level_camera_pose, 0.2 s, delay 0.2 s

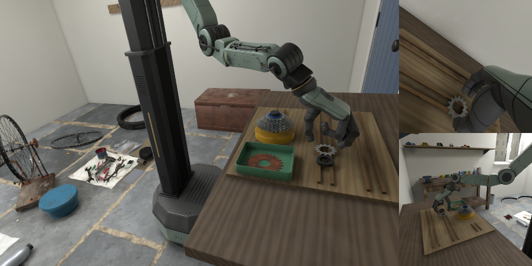R 324 390 598, 0 100 1, 88 0 -47, 60, tips 19 17 149, 31 96 150, 8 96 150, -13 48 79. Base. Camera 1298, -6 48 88, 99 12 0
R581598400500600501588500453060t500500500i500500500m500500500r500500500 B500500500

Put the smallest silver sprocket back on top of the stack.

R582600399500600500587500451056t500502500i500499500m500499500
